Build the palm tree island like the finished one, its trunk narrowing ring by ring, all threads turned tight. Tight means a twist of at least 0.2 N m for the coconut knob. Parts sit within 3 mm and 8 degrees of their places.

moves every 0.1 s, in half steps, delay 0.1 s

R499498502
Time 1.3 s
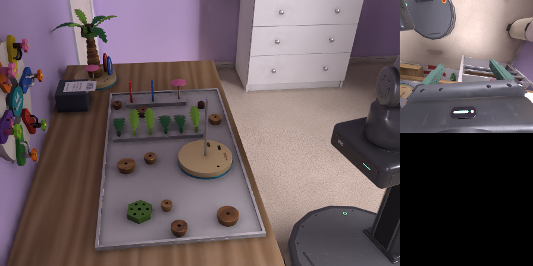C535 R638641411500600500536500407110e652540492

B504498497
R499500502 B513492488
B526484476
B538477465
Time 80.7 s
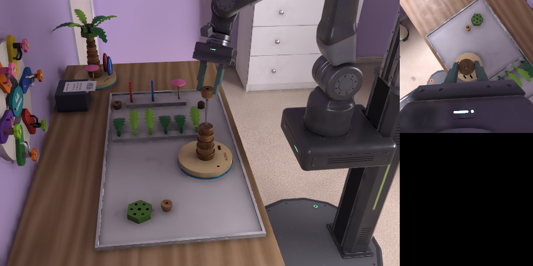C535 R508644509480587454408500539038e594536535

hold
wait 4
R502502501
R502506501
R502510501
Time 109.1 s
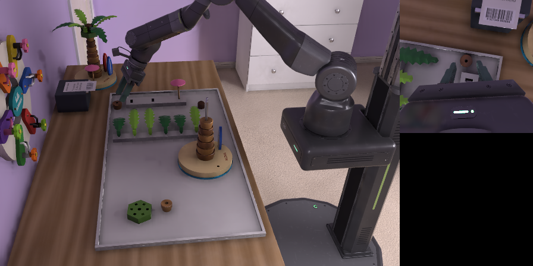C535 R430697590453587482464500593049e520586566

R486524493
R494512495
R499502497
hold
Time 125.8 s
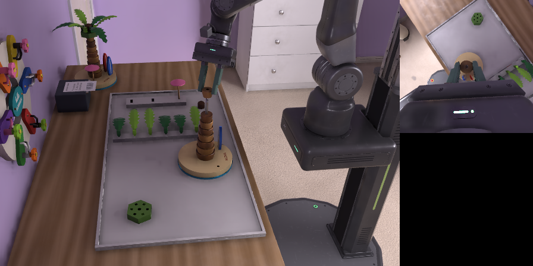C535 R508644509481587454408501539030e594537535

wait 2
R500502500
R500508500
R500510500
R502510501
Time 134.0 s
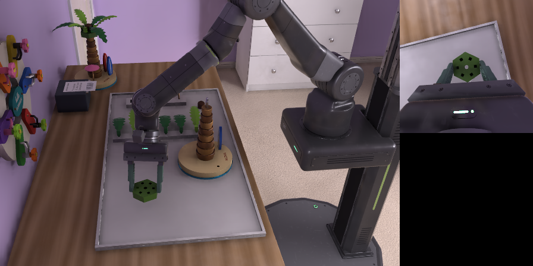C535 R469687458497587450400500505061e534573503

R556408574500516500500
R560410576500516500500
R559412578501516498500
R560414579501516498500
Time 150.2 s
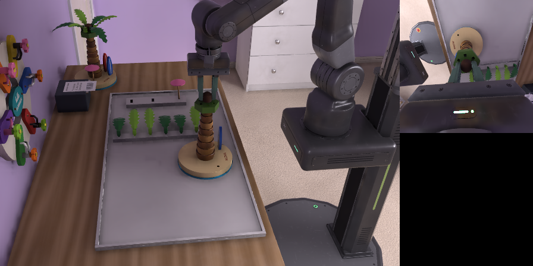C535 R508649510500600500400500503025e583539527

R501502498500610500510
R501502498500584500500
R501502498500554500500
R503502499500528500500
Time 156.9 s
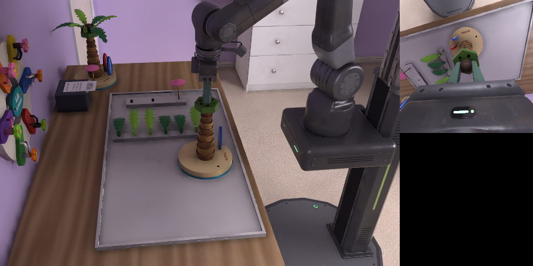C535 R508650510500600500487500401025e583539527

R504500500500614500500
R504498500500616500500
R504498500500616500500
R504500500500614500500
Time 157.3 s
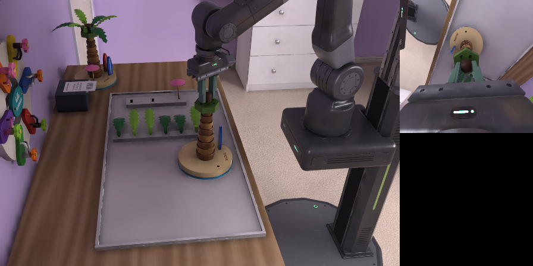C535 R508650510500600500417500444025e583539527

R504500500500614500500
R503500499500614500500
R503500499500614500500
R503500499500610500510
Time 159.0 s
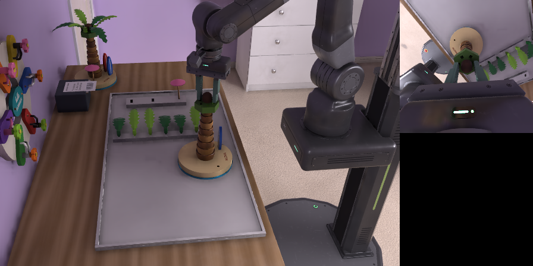C535 R509650510500600500403500525035e583539527

R500498500500386500500
R502500501500386500500
R502500501501386498500
R502500501500386500500
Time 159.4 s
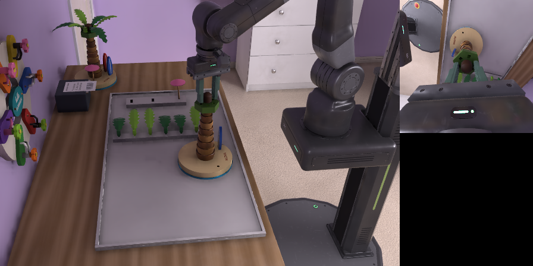C535 R509650510500600500417500445035e583539527

R500500500500386500500
R501498503500386500500
R502498501500384500500
R502498501500384500500
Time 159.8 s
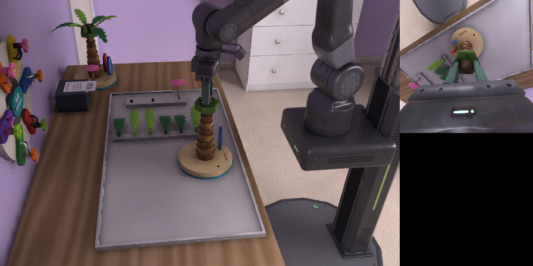C535 R509650510500600500485500401035e583539527

R502500501502386501500
R500500500502386501500
R500500500500386500500
R502498501500386500500
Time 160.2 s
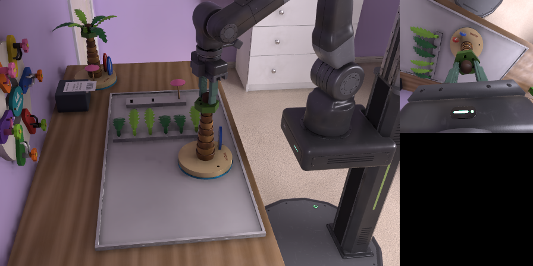C535 R509650510500600500564501423035e583539527

R502498501500386500500
R502498501500386500500
R500500500500386500500
R502500501500386500500
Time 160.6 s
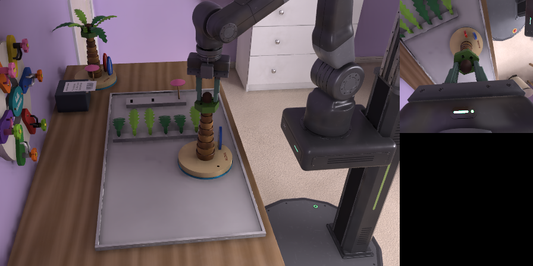C535 R509650510500600500600500496035e583539527

R502500501502384501500
R502498501502384501500
R502498501500386500500
R500500500500386500500
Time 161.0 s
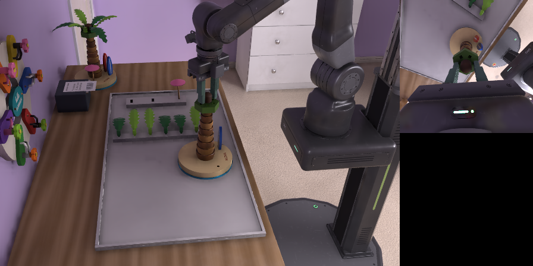C535 R509650510500600500569500572035e583539527

R500500500500390500465
R502500501500416500500
R502498501500448500500
R502498501500476500500
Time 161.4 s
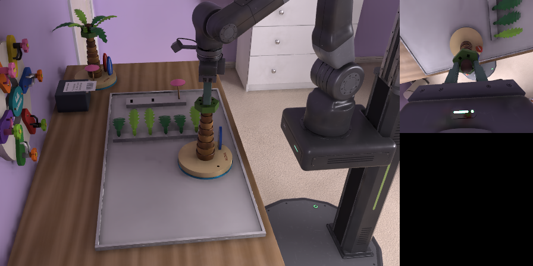C535 R509650510500600500501500600032e583539527

hold
hold
R502498501500500500500
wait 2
R502498501500546500500
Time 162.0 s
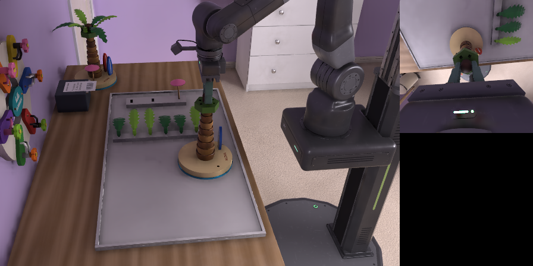C535 R509650510500600500490500600025e583539527

R502498501500594500500
R502498501500614500500
R502498501500614500500
R501498503500614500500
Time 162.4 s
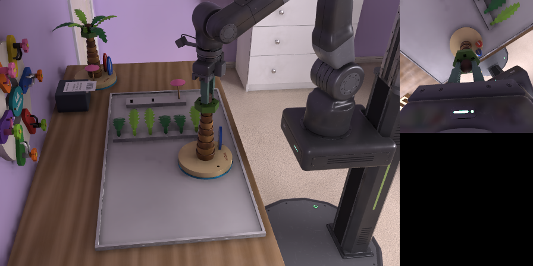C535 R509650510500600500552500585025e583539526

R501498503500614500500
R501498503500616500500
R501498503500616500500
R501498503500614500500
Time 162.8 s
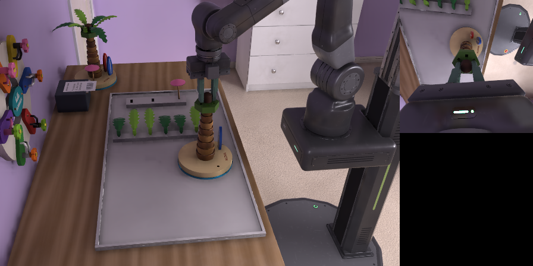C535 R508650510500600500598500518025e583539526

R503498504499614502500
R504498502500614500500
R504498502500614500500
R504498502500616500500
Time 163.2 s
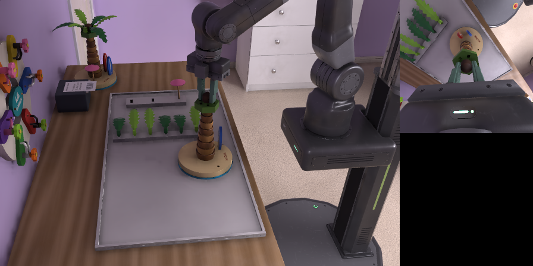C535 R508650510500600500579500439025e583539526

R504498502500616500500
R504498502500614500500
R504498502500614500500
R504498502500614500500
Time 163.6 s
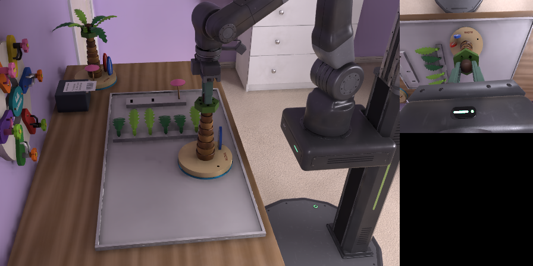C535 R508651510500600500508500400025e583539526

R504498502500614500500
R504498500500616500500
R504498500500616500500
R504498500500614500500
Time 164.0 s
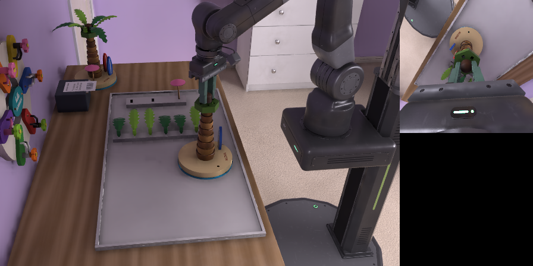C535 R508651510499600500430500428025e583539527

R504498500500614500500
R503498499500614500500
R503498499500614500500
R503498499500614500500
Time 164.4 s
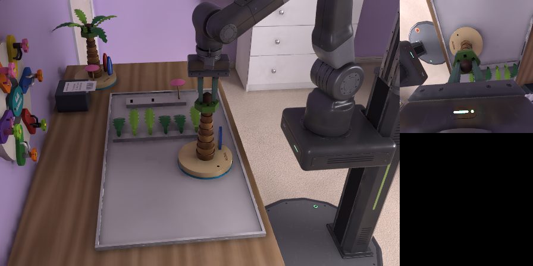C535 R508651510499600500400499503025e583539526

R503498499498610499510
R503498499498584499500
R503498499500554500500
R502498501500526500500
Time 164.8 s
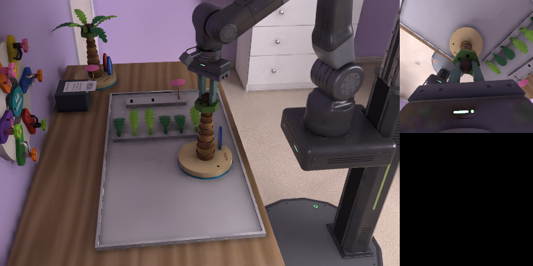C535 R509651510500600500425500566025e583539526

hold
hold
hold
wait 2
R500500500500454500500
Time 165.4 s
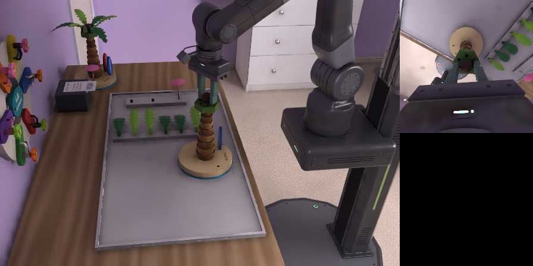C535 R509650510500600500430500571035e583539526

R500500500500406500500
R502498501500386500500
R502498501500386500500
R502500501500386500500
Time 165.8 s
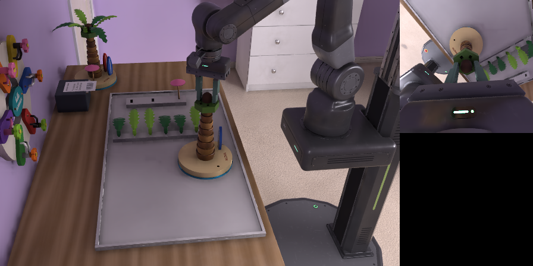C535 R508651510500600500403500525035e583539526

R502500501500386500500
R502498501500386500500
R502498501500386500500
R500500500500386500500
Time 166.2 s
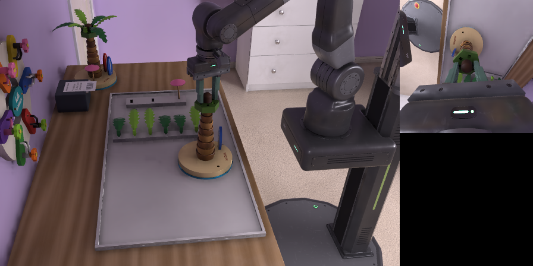C535 R509650510500600500416500445035e583539527

R500500500501384498500
R502500501501384498500
R502498501500386500500
R502498501500386500500
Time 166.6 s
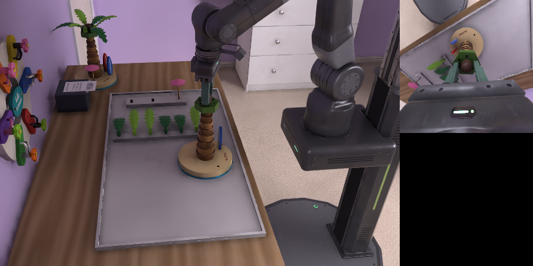C535 R508651510500600500486500401035e583539526

R502498501500386500500
R502500501500386500500
R502500501500386500500
R500500500500386500500
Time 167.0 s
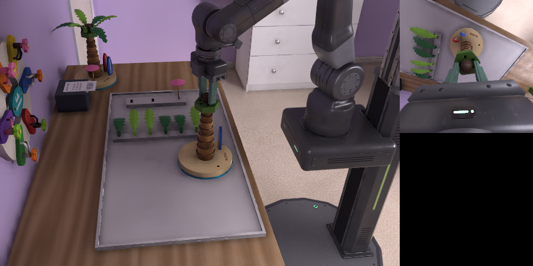C535 R509651510500600500564500423035e583539527

R500498500500384500500
R502498501500384500500
R502498501500386500500
R502500501500386500500
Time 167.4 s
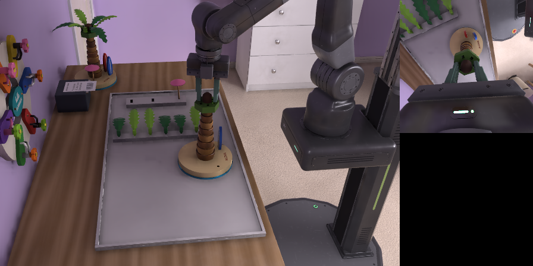C535 R509650510500600500600500497035e583539526

R502500501500386500500
R502500501500386500500
R500498500500386500500
R500498500500386500500
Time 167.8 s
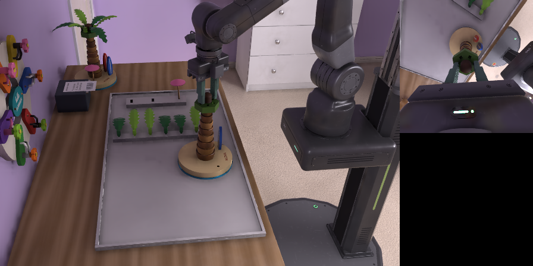C535 R509651510500600500569500572035e583539526

R502500501500390500465
R502500501500416500500
R502498501500448500500
R502498501499474502500
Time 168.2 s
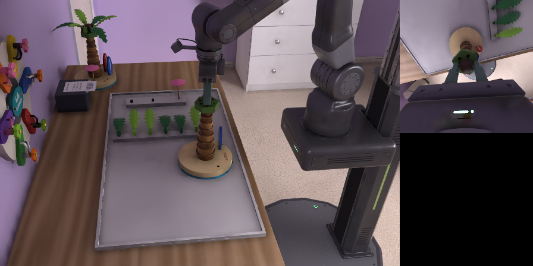C535 R509651510500600500502500600035e583539526

hold
hold
R500500500
hold
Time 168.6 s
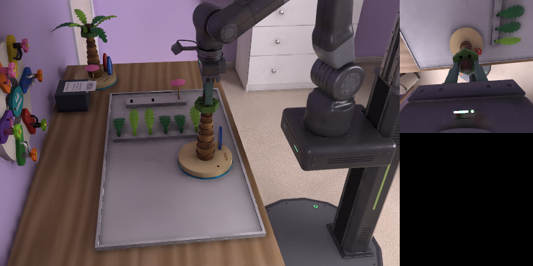C535 R509650510499600500490500599034e583539527

hold
hold
R500500500500548500493
R500500500500594500500
R500500500500612500493
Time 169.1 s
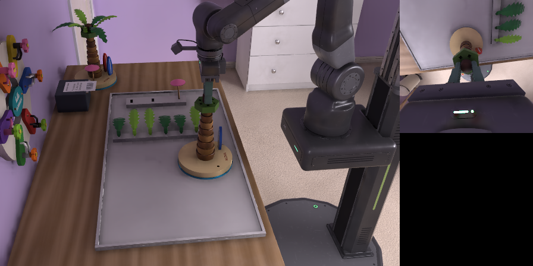C535 R509650510500600500503500600025e583539526

R501500503500614500500
R501500503500616500500
R501500503500616500500
R501500503500614500500
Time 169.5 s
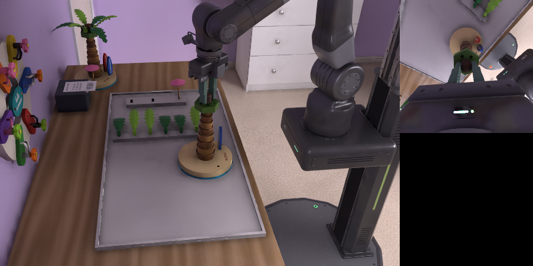C535 R509651510500600500576500565025e583539526

R501500503499614502500
R501500503499614502500
R503500504500614500500
R503500504500616500500
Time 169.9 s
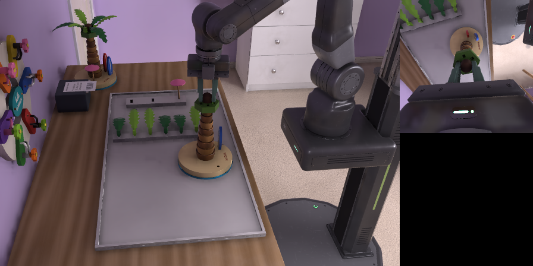C535 R508651510500600500599500487025e583539526

R503500504500616500500
R504500502500614500500
R504500502500614500500
R505500503500614500500
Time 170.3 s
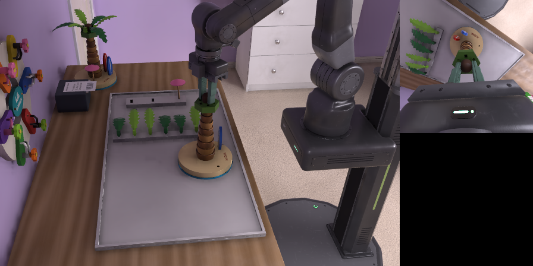C535 R508651510500600500557500418025e583539526

R505500503500616500500
R504500502500616500500
R504500500500614500500
R504500500500614500500
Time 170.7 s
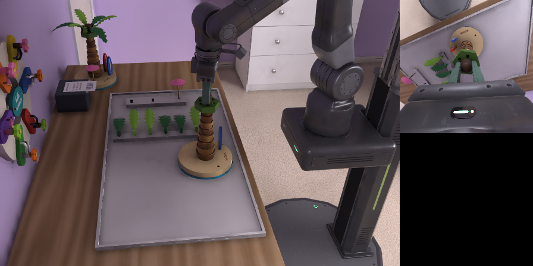C535 R508651510500600500476500403025e583539526

R504500500500614500500
R504500500500616500500
R504500500500616500500
R503500499499614502500
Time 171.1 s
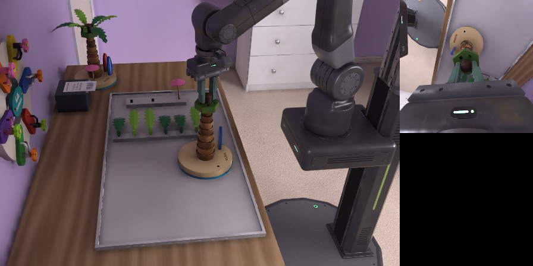C535 R508651510500600501412500453025e583539526

R503500499499614502500
R503500499499614502500
R503500499499610502510
R503500499499584502500
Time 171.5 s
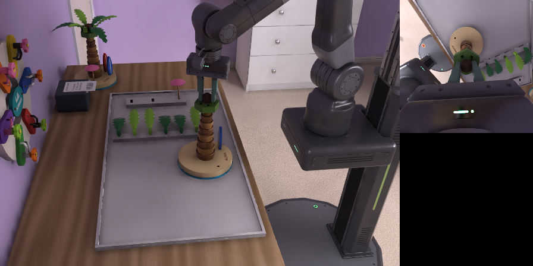C535 R509651510500600501406500534025e583539526

R501500498499554502500
R501500498500526500500
hold
hold
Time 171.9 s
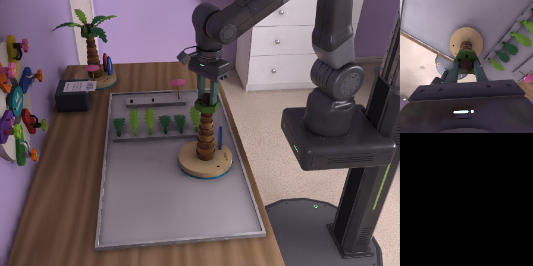C535 R509651510500600500430500572035e583539526

hold
hold
hold
R501498503500452500500
R501498503500404500500
